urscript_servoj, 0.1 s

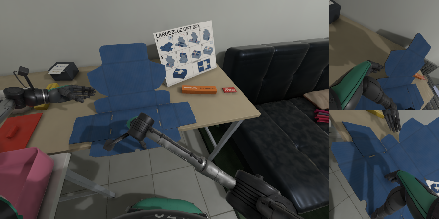R joints 31 2 -61 98 4 -80 27, 392 138 819, 1 -10 -100, 81 58 -5, 96, tips 15 -12 123, 21 106 124, 4 107 125, -13 107 122, -28 104 102. L joints 22 56 -11 67 121 -63 12, 531 385 924, 4 -95 -30, -94 -14 32, 96, tips 15 12 123, 21 -106 124, 4 -106 125, -12 -107 122, -28 -104 102. Torso joints 280. Base. Head 3 45. Camera 118 5 1331, 65 4 -76, 6 -100 -1
servoj([0.5418, 0.0327, -1.0709, 1.7127, 0.0722, -1.3995, 0.4799]) # right
rq_move(0) # right
set_thumb([0.015, -0.012, 0.123]) # right
set_index([0.021, 0.106, 0.124]) # right
set_middle([0.004, 0.107, 0.125]) # right
set_ring([-0.013, 0.107, 0.122]) # right
set_little([-0.028, 0.104, 0.102]) # right
servoj([0.3758, 0.9816, -0.1880, 1.1675, 2.1068, -1.0947, 0.2174]) # left
rq_move(0) # left
set_thumb([0.015, 0.012, 0.123]) # left
set_index([0.021, -0.106, 0.124]) # left
set_middle([0.004, -0.106, 0.125]) # left
set_ring([-0.012, -0.107, 0.122]) # left
set_little([-0.028, -0.104, 0.102]) # left
set_torso([0.280])
set_base([0.000, 0.000, 0.0000])
set_head([0.0608, 0.7789])

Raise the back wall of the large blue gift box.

servoj([0.5415, 0.0289, -1.0714, 1.6930, 0.0826, -1.3982, 0.4744]) # right
set_thumb([0.016, -0.011, 0.124]) # right
set_middle([0.005, 0.106, 0.126]) # right
servoj([0.3533, 1.1490, -0.3627, 1.3982, 1.8902, -0.8836, 0.6040]) # left
set_torso([0.281])
set_base([0.000, 0.000, -0.0002])
